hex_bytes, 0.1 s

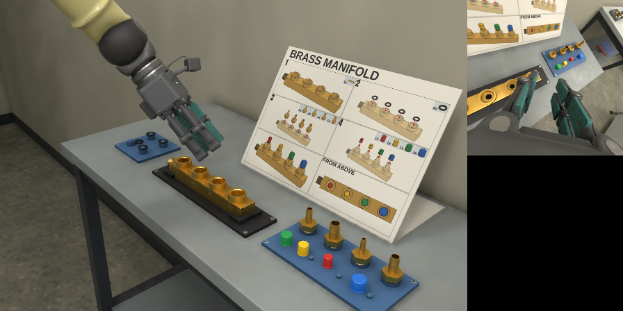R -51 371 794, 62 76 -18, -7 -18 -98, 36. Camera 537, 0 45 89, 100 0 0

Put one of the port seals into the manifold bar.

78D6F37C28717AA74BAE7
